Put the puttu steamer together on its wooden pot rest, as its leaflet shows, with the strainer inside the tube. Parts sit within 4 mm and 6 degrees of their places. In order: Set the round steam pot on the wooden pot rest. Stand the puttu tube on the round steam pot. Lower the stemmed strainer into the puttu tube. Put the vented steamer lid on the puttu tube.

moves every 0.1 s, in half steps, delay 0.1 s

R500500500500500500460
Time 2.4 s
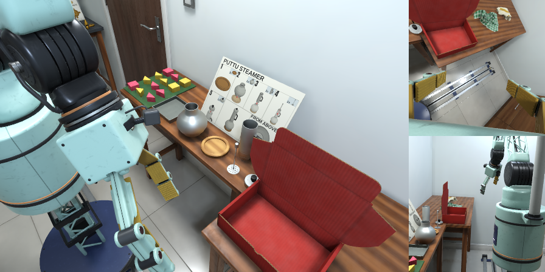C542 R486606305542585469506463407176e425421349

R502496508500500500460
R503492520499498502460
R506484544499496504460
R508474568498492509460
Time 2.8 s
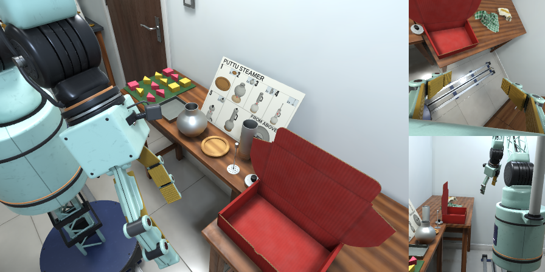C542 R486605308542585469507463407145e425420351

R509466590498490511460
R508464603500486510461
R507466605504484509500
R507468607508482508500
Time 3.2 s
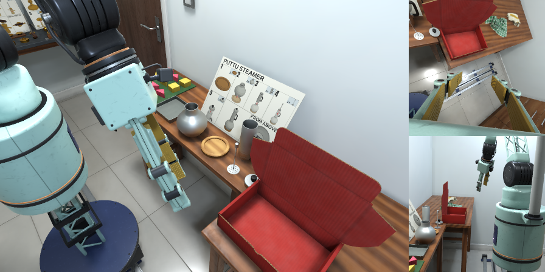C542 R488598328538588471518462409087e421414367

R507470605510482508500
R504474600510480508500
R505476599512478507500
R507476607514476505500
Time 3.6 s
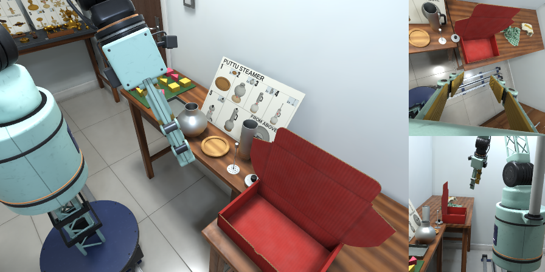C542 R488593352536591480533468411084e411408382

R508478611515474504500
R505484614516474506500
R504492612518472506500
R501498613516470508500
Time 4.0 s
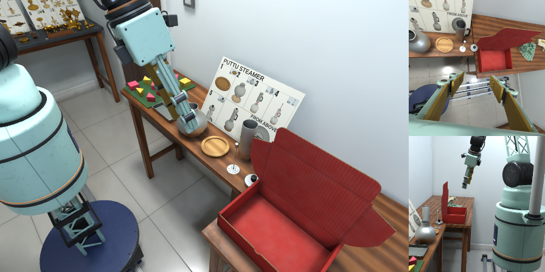C542 R488591373535593492547475416084e408406388

R501506613518470508500
R500516611518470506500
R503524608518472506500
R501530607518472506500
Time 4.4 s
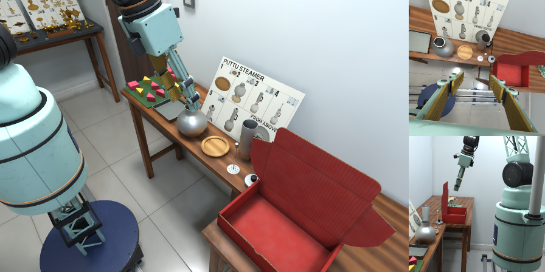C542 R487595397530595507565485426084e411407394

R500538603518472506500
R500544601517474504500
R500548601517474504500
R497552597517476504500
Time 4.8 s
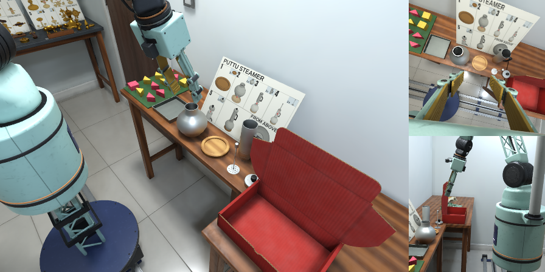C542 R487604419523595520578493438084e423412400

R498556595515476503500
R500562593515478501500
R499566591513480501500
R502570584512482499500
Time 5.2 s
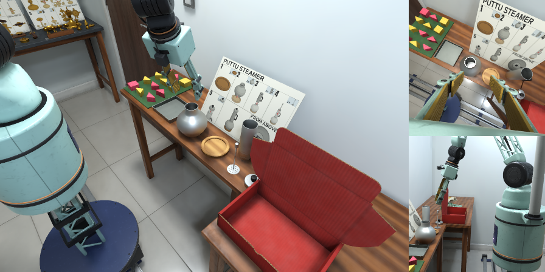C542 R486616440517594530588499452084e441421409

R502574578510482498500
R506576567507486496500
R503568549505490497500
R503550528
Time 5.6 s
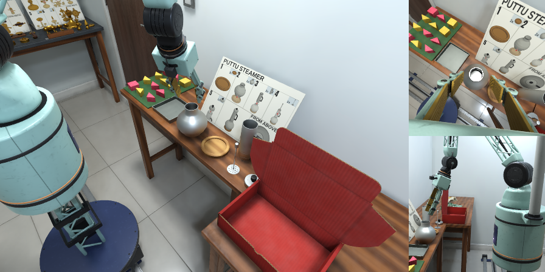C542 R486632456514592535593500462084e458435421

R503530512
hold
hold
R500500498
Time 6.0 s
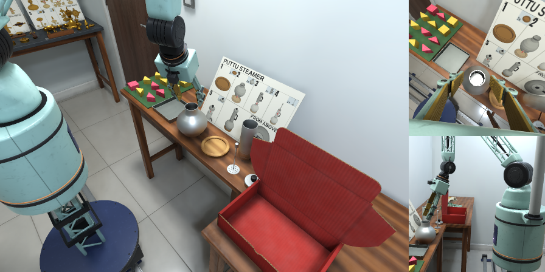C542 R487637459514592537593500463084e466442425

hold
R500504500
R502508501
R505516503
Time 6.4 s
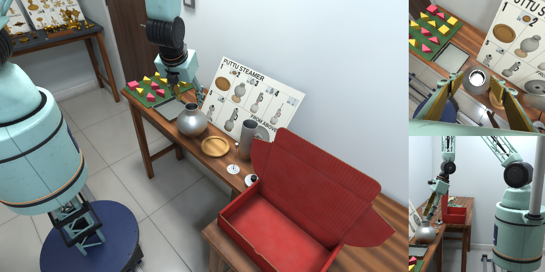C542 R487638459515592537593500463084e466442425

R505526505
R506534507500498500486
R506538507
R504532507
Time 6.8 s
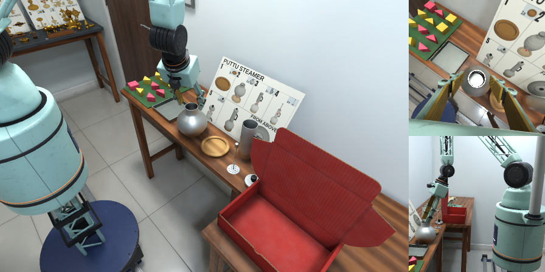C542 R488645460514592537593500464070e473449428

R501522504
R500512502
hold
hold
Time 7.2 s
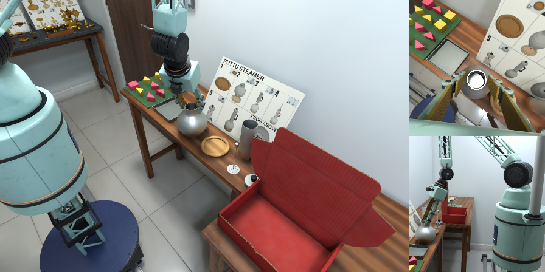C542 R488648461514592537593500464070e475453429

hold
R500500500500500500478
hold
hold
hold
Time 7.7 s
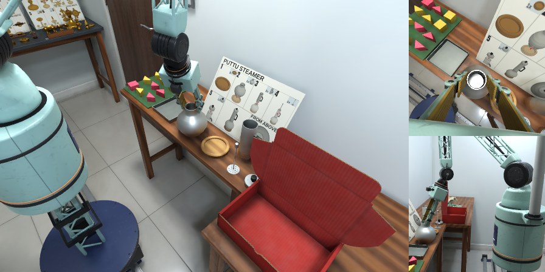C542 R488648461514592537593500464058e475453429

hold
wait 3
R500492500
R500486498
R506480492
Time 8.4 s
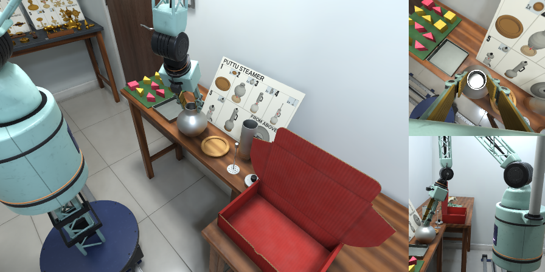C542 R488647461514592537593500464058e475452429

R515476484
R527470469
R539466456501500498500
R547468448
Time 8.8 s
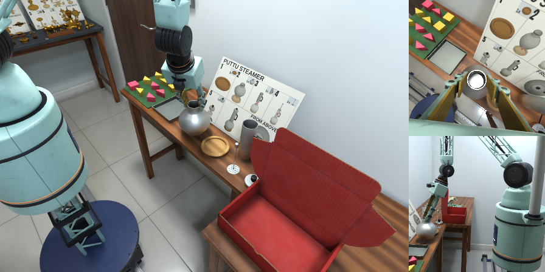C542 R492642456514592537593501464058e472448424

R551470447
R554480442
R555494439
R556500441
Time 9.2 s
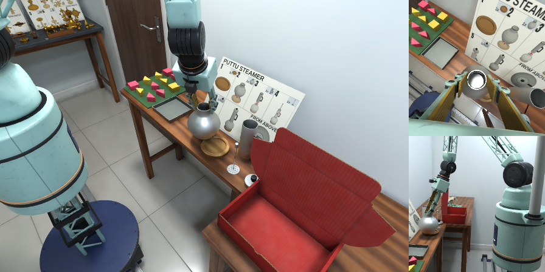C542 R503637444514592538593501464058e470444411

R550500445
R537500458
R526502473
R514506488
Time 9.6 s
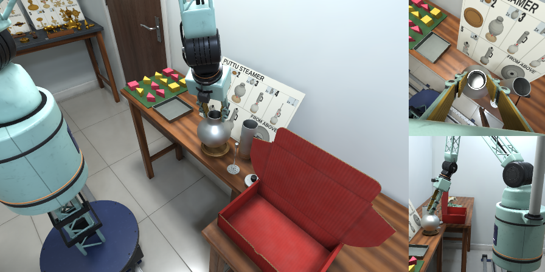C542 R513638434514591538593501464058e473446401

R505510495
hold
hold
hold
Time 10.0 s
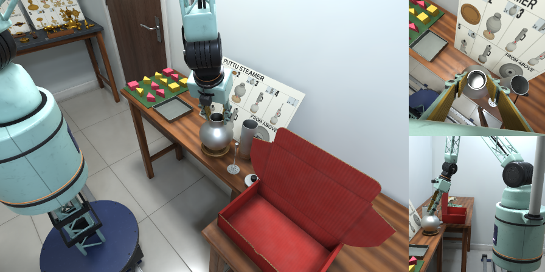C542 R514640432515592537593500464058e475448400

R500504500
R500512500499500502500
R500516500
R500518500500500500500
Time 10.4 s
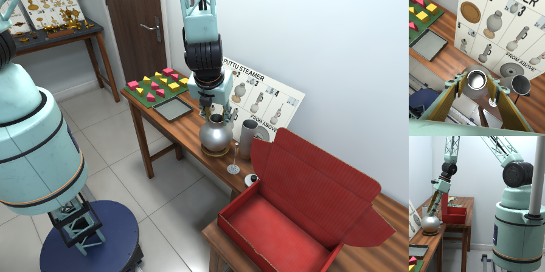C542 R514642432514592537593501464058e476449401

R500516500
R500512500
R498508499
hold
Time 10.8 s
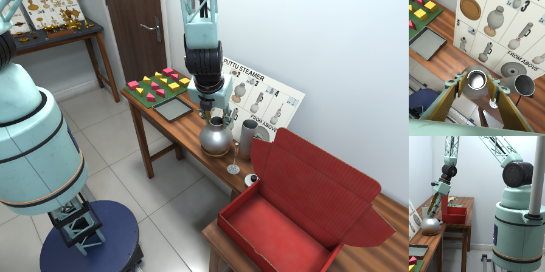C542 R514645433514592537593500464058e479452401

hold
hold
R500498500500500500500
hold
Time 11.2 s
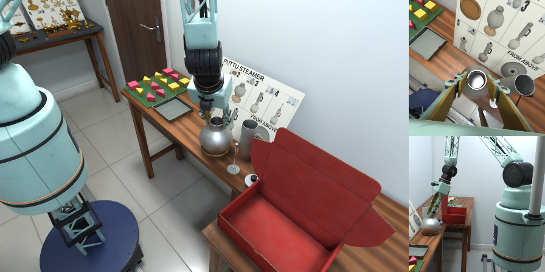C542 R514645433514592537593500464058e479452400

hold
hold
R500500500500500500518
hold
hold
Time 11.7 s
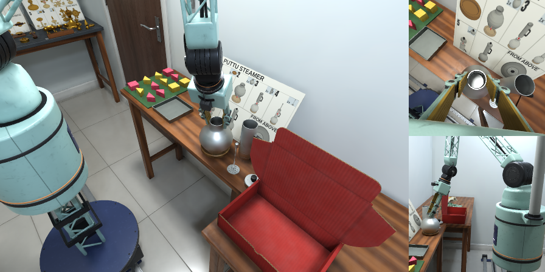C542 R514645433514592537593500464058e479452400

hold
hold
R500494498
R497484495
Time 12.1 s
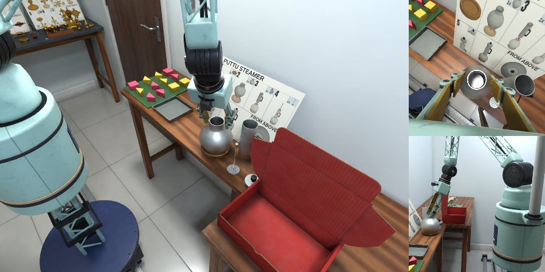C542 R514645433514592537593500464076e479452400

R500464490
R505444486500498500508
R523438478500496500500
R544442471502494500500
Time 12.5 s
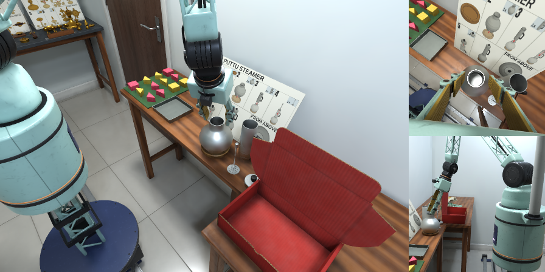C542 R515636430515592537594500465078e471443398

R568456465502490501500
R584470463504490501500
R591488466504490499500
R589498468503492497500
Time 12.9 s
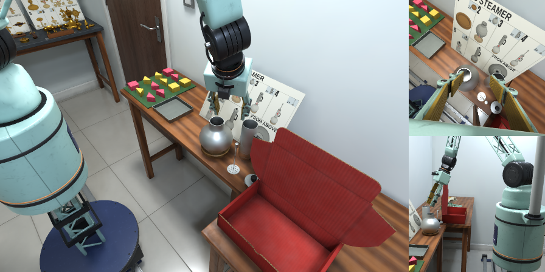C542 R527628424512591539595500470084e470443393

R573502478501494498500
R549508488501498498500
R526508496
hold
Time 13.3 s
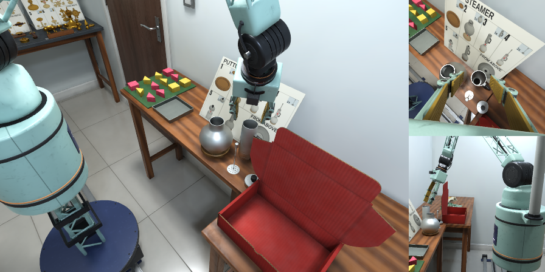C542 R543628419509591541597502475084e476449388

hold
R500498500
hold
R502504501
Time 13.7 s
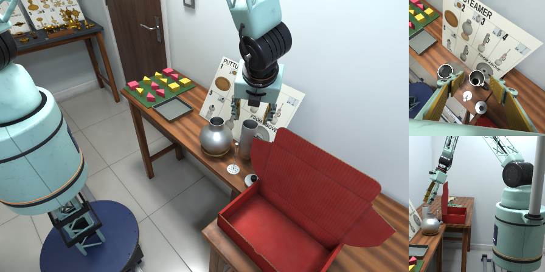C542 R544628419510590542597501475084e476450388

R501510504
R501520506
R501530506
R502540508500500500486
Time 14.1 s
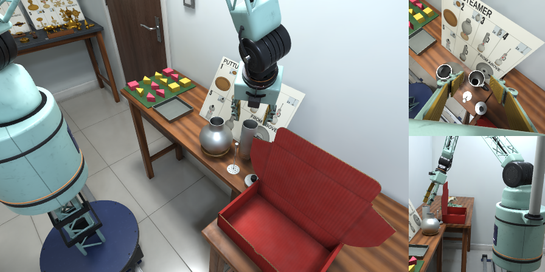C542 R544630419511590542597500475084e478451388

R502542510
R502534510
R501524506500500498500
R500514502
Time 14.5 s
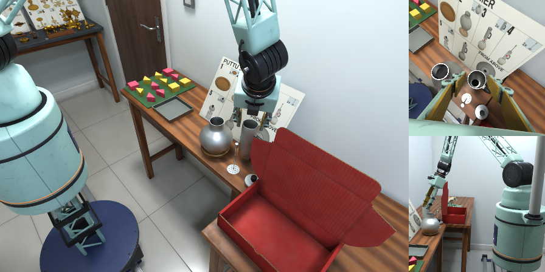C542 R544639421510590542597501475070e483457389

hold
hold
hold
R500500500500500500478
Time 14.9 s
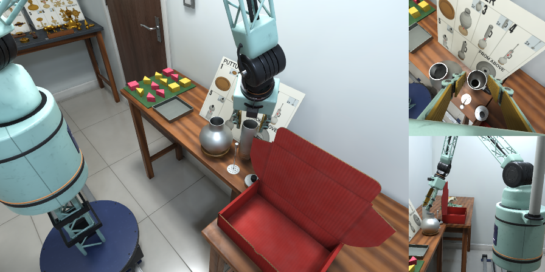C542 R544640421511590541597500475070e484458389

hold
hold
hold
hold
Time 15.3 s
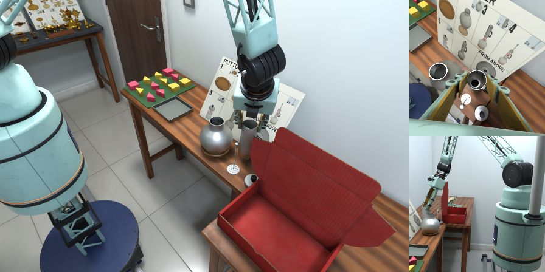C542 R544640421511590542597500475056e484458389

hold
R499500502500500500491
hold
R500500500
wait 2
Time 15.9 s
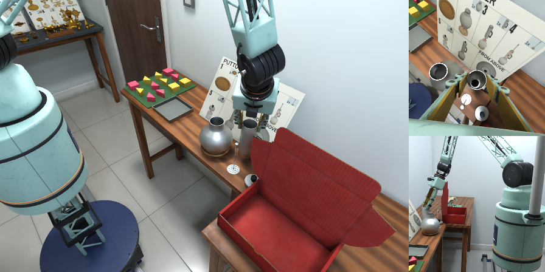C542 R544640422511590541597500475056e484458390

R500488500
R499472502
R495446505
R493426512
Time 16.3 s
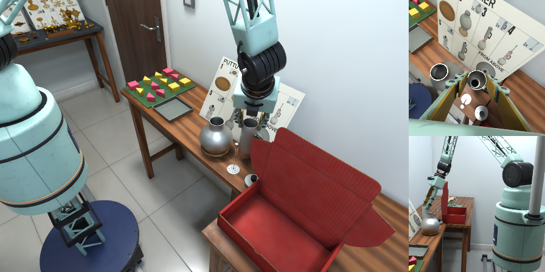C542 R544636422511590542597500475058e480453390

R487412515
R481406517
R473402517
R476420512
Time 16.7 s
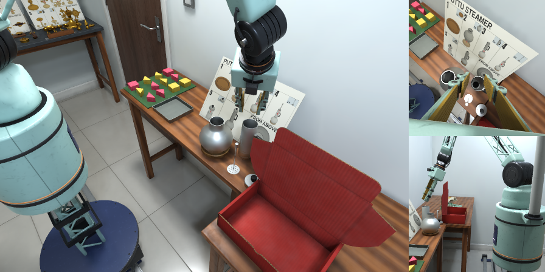C542 R542620424512590541597499474048e470443392

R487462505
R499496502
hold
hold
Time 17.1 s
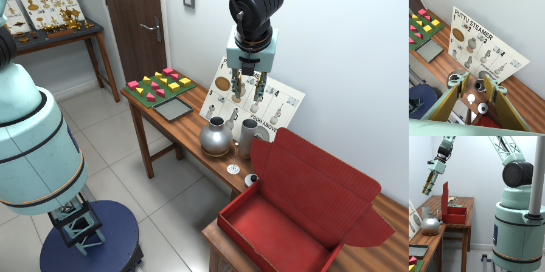C542 R539609426512591541597499474048e462436394

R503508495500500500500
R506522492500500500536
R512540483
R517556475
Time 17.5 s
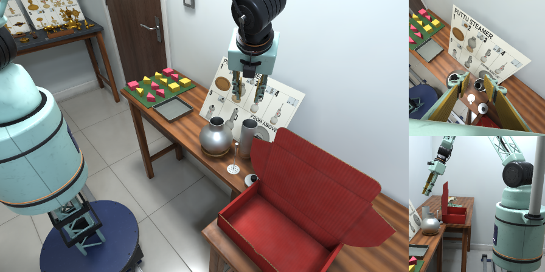C542 R539611425511590541597500475048e464437393

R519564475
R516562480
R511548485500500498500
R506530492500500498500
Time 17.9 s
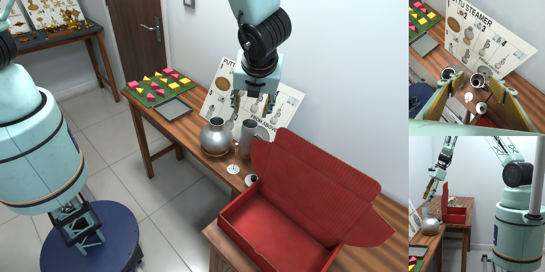C542 R543626420510590542597501475084e475448389

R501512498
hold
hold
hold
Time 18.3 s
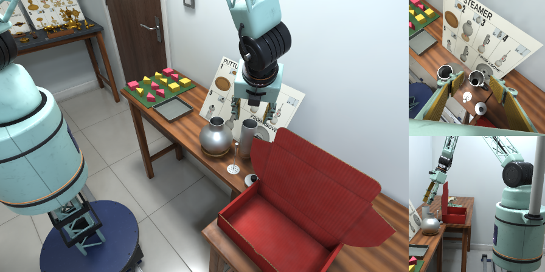C542 R544628419511590542597500475084e476450388

R500506502
R500514502
R501528506
R502536508500500500487
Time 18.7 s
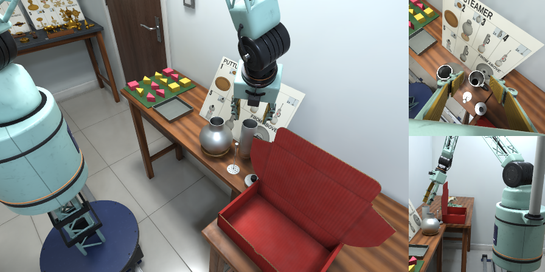C542 R544630420511590542597500475084e478451389

R504542509
R502540508
R501530506
R501518504
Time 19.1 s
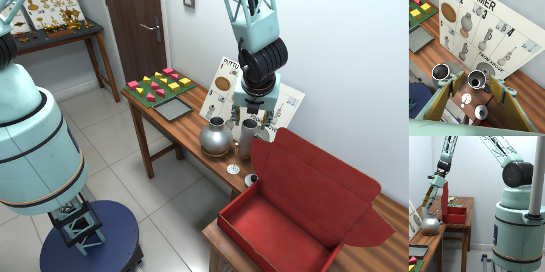C542 R544638421510590542597500475075e482456390

hold
R500502500
hold
R500500500500500500475
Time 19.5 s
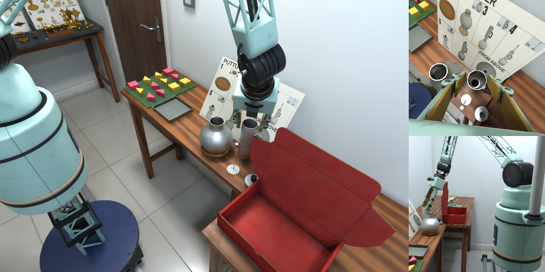C542 R544640422511590542597500475071e484458390

hold
hold
hold
hold
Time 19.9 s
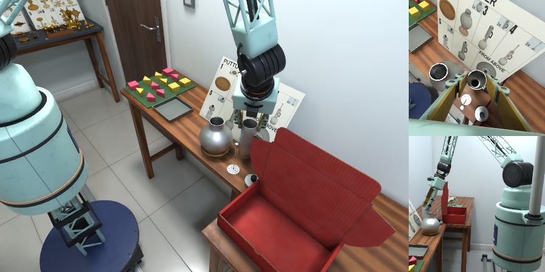C542 R544640422511590542597500475056e484458390

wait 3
R500492500
R500482500
R498466499
R494450501
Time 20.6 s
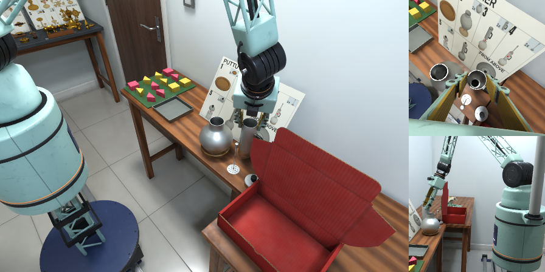C542 R544639422511590542597500475056e483457390

R493434504
R492422510
R490418517
R487418522
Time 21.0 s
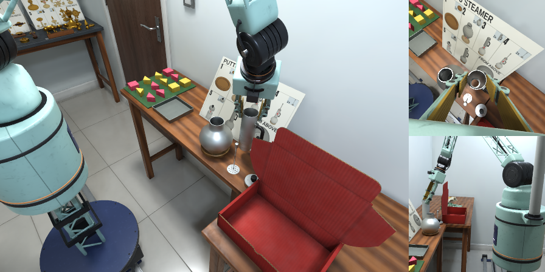C542 R543625423511590541597499475056e474447391

R483420523
R475420525
R465426525
R454434523
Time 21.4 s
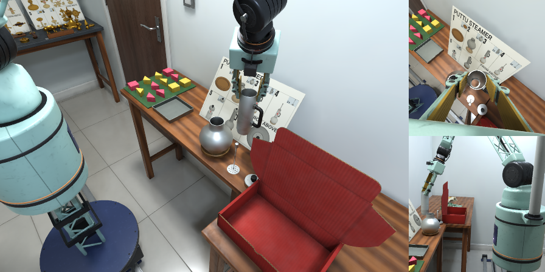C542 R539608428511591541597499475056e461435395

R439448521
R428460517
R427480512
R432496506
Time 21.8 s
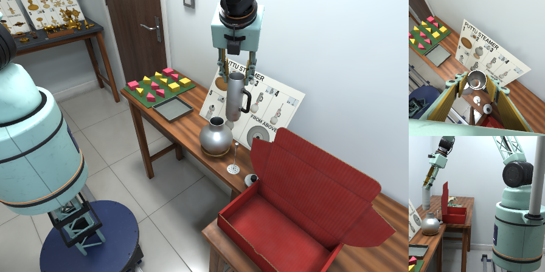C542 R526596432512590541597499475056e447424397

R447508502
R463514501
R483516498
R496516499
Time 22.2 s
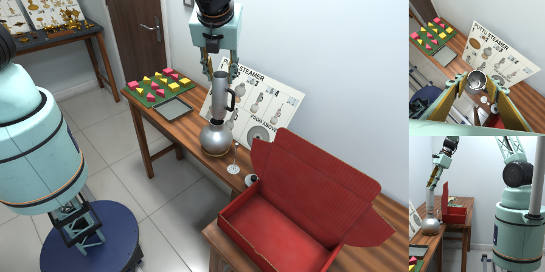C542 R515597433512590542597499475056e442421397

hold
R500502500
hold
hold
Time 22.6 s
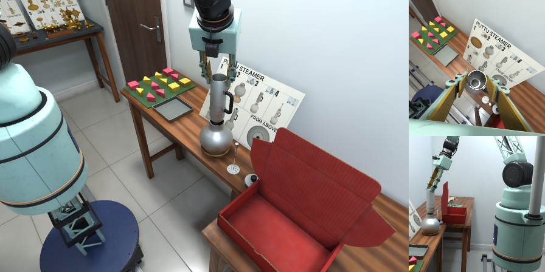C542 R514599433510590542597500475056e444422397

R500504500
R498510500
R500516500
R500518498
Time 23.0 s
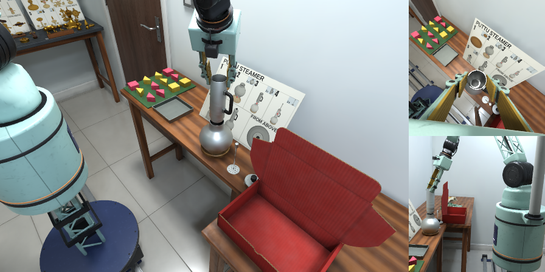C542 R514600433511590542597500475056e444423397

R500520498
R500518500
R500516500
R500512500
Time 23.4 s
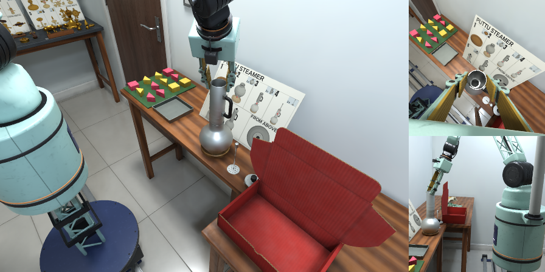C542 R514605433511590542597500475056e448425397

R500506500
hold
hold
R500502500500500500520
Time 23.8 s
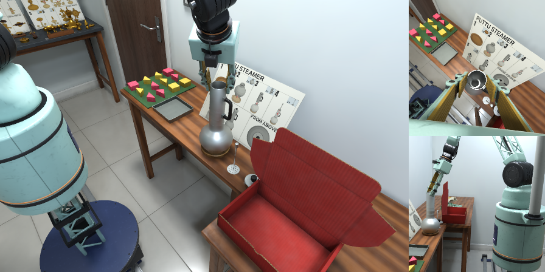C542 R514606433511590542597500475056e449426397

hold
hold
hold
hold
hold
